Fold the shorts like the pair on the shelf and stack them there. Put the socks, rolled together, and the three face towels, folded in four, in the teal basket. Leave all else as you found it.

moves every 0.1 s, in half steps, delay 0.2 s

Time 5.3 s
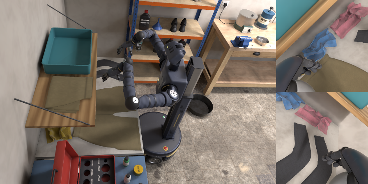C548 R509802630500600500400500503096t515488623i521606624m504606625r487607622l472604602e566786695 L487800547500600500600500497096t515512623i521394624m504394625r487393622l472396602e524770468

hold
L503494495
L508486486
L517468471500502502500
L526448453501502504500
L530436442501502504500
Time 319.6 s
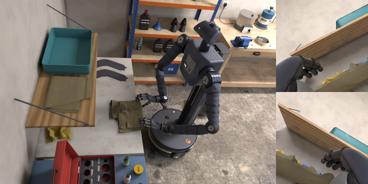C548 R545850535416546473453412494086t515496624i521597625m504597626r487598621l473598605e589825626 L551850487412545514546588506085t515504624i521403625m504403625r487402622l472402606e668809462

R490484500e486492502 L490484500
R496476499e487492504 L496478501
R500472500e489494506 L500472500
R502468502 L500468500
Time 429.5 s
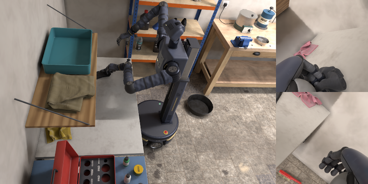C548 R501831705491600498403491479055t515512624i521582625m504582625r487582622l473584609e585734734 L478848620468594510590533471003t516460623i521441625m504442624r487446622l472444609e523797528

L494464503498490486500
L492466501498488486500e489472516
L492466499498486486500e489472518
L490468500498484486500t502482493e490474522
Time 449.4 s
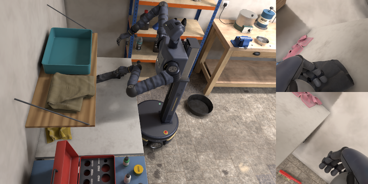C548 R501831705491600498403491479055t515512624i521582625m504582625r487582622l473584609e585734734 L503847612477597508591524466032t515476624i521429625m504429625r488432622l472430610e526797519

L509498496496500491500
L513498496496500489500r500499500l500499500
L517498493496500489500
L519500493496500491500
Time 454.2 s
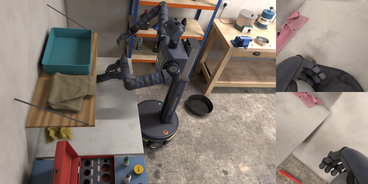C548 R501831705491600498403491479055t515512624i521582625m504582625r487582622l473584609e585734734 L484850615506600499598494480040t515481625i521426625m504426625r488426622l473423609e521793531

L506502499t501492498i500504499m500501500r500504500
L506500499t502484495i500508497m500503498r500505500l500505500
L506500499t502478492i499511496m500505498l500504500
L504500497t502482494
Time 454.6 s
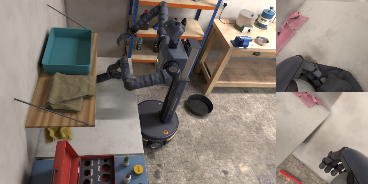C548 R501831705491600498403491479055t515512624i521582625m504582625r487582622l473584609e585734734 L485850615506600499598494480016t515468624i521437625m504436625r488436622l472435609e521793531

L504500497t501489496
L506500499i500508498r500502500l500501500
L506500499m501503500l500502500
L506500499t501492497i500507498r500503500
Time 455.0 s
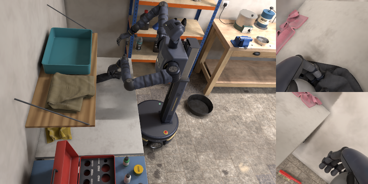C548 R501831705491600498403491479055t515512624i521582625m504582625r487582622l473584609e585734734 L486850615506600499598494480002t516458621i520441624m504440624r488440622l472439609e521793530

Lt501495499i500506499m500502500l500502500
L504500499t500498500i500504499m500501500r500502500l500502500
Lt500500501i500503500
Lt500501501i500502500r500502500l500502500
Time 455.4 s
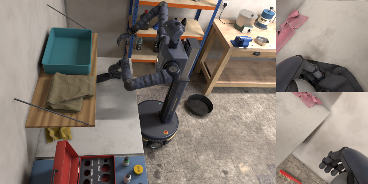C548 R501831705491600498403491479055t515512624i521582625m504582625r487582622l473584609e585734734 L487850614506600499598494481002t516458621i521441625m504440624r488443622l472441609e522793530

Lt500502501
Lt500502501i500501500r500502500
Lt499503501l500501500
Lt500501500i500502499
L502500500t500493498i500505498m500502500
L506500499t501485494i499509497m500504499
Lt502482492i499510496m500505498
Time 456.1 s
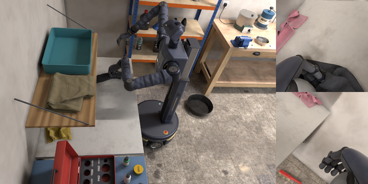C548 R501831705491600498403491479055t515512624i521582625m504582625r487582622l473584609e585734734 L487850614506600499598494481004t516461623i521443625m504441624r488446622l472444609e522793530

Lt502483493r500501500
Ll501501500
Li500511496
Lm500504499
Li499512496
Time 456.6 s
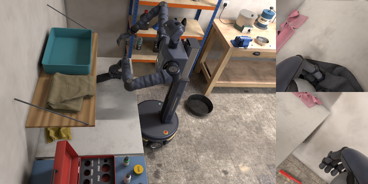C548 R501831705491600498403491479055t515512624i521582625m504582625r487582622l473584609e585734734 L488850614506600499598494481000t516458622i521442625m504443624r488446622l473445609e522793529

hold
Lt502484493m500505498r500501500l500501500
Lt502483493
hold
Li500513496
L500496500
L502492500500502502500r500501500
L504486499500504502500t502482492i499513495m501505498l500501500
L504480497500504502500e497482494
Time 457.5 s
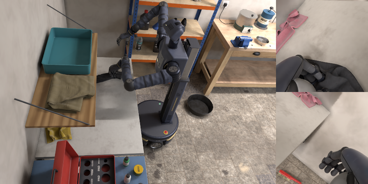C548 R501831705491600498403491479055t515512624i521582625m504582625r487582622l473584609e585734734 L488849614506600499598494480000t516458623i521443626m504443624r488447622l473446609e522793529

L506478497500504502500
L508478497
L510482498500504500500
L509482496
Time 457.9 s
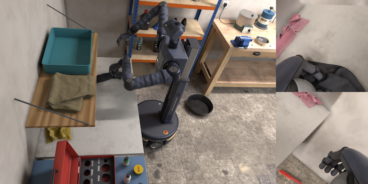C548 R501831705491600498403491479055t515512624i521582625m504582625r487582622l473584609e585734734 L489845614504600499597495477000t516458623i522443626m505444624r488448622l473447609e521790528

L511484496500504500500
L515484495
L519486494500502498500
L519486494500502498500
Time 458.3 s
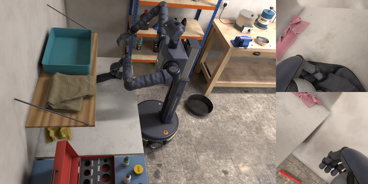C548 R501831705491600498403491479055t515512624i521582625m504582625r487582622l473584609e585734734 L491842613504600499597496475000t516458623i522443626m505444624r488448622l473447609e521788526

L513490496
L509494496500502500500
hold
hold
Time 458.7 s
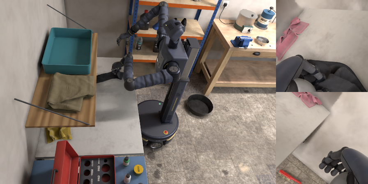C548 R501831705491600498403491479055t515512624i521582625m504582625r487582622l473584609e585734734 L495839612505600499596495474000t516458623i522443626m505444624r488448622l473447609e522787525

hold
hold
L506496499
L512492500
L520486498500502500500
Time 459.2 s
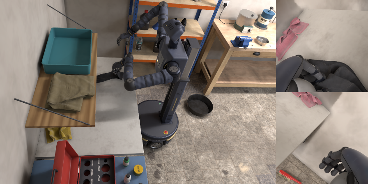C548 R501831705491600498403491479055t515512624i521582625m504582625r487582622l473584609e585734734 L495839612505600499596495473000t516458623i522443626m505444624r488448622l473447609e522787524

L526480499498504500500
L530480499498504500500
L532484498500504500500
L532488496500504500500
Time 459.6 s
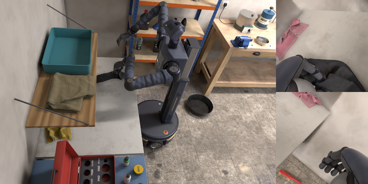C548 R501831705491600498403491479055t515512624i521582625m504582625r487582622l473584609e585734734 L500836612505600498596495472000t516458623i522443626m505444624r488448622l473447609e522786524

L534492496500504500500e501494492
L534498496500504498500e501496494
L534504496e501502494
L531508494500502498500e502504498
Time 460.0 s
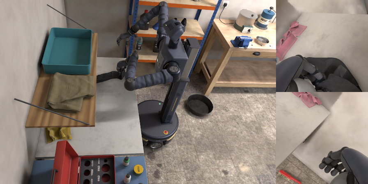C548 R501831705491600498403491479055t515512624i521582625m504582625r487582622l473584609e585734734 L507833611504600498595495469000t516458623i522443626m505444624r488448622l473447609e522785523

L533512494
L533514494500504498500
L533516494
L531516492500502498500
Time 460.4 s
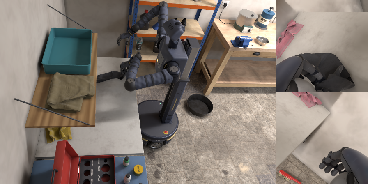C548 R501831705491600498403491479055t515512624i521582625m504582625r487582622l473584609e585734734 L514835610505600498594494467000t516458623i522443626m505444624r488448622l473447609e522786522

L529518493500502498500
L527520493497502496500
L527520493497502494500
L527522493497502492500
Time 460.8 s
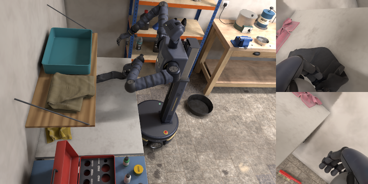C548 R501831705491600498403491479055t515512624i521582625m504582625r487582622l473584609e585734734 L521839609507600497594493465000t516458623i522443626m505444624r488448622l473447609e523789522

L523522492497502492500
L517518495497502494500
L511512496499502496500
hold
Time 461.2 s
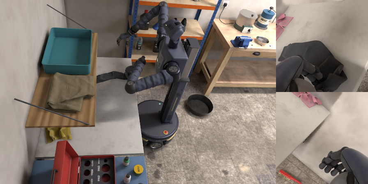C548 R501831705491600498403491479055t515512624i521582625m504582625r487582622l473584609e585734734 L526844607512599495593487464000t516458623i522443626m505444624r488448622l473447609e524792522

hold
hold
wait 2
L496500501499498496500
L492500503497498492500e495490505
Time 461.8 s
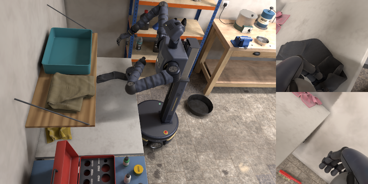C548 R501831705491600498403491479055t515512624i521582625m504582625r487582622l473584609e585734734 L527845607513599495592486464000t516458623i522443626m505444624r488448622l473447609e524793521

L487500504493498485500
L481502507492498479500
L479502508492498477500
L477502508492498477500
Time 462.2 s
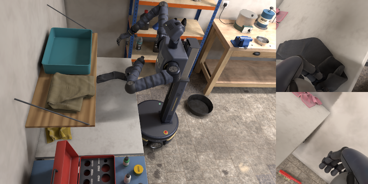C548 R501831705491600498403491479055t515512624i521582625m504582625r487582622l473584609e585734734 L525845607521597492591478466000t516458623i522443626m505444624r488448622l473447609e523791523

L479502508492500479500
L479502508494500479500
L479504508492500479500
L479508508492500479500
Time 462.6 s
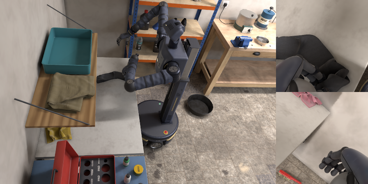C548 R501831705491600498403491479055t515512624i521582625m504582625r487582622l473584609e585734734 L521845609537592486586461468000t516458623i522443626m505444624r488448622l473447609e522791527

L479510508493500481500
L481512506493500481500
L485508505496500487500
L491506504497500492500
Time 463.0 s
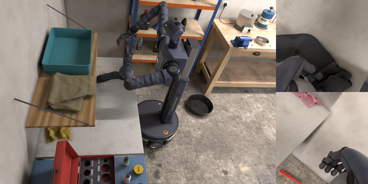C548 R501831705491600498403491479055t515512624i521582625m504582625r487582622l473584609e585734734 L517847611550584481579446471000t516458623i522443626m505444624r488448622l473447609e521791532

hold
hold
hold
hold
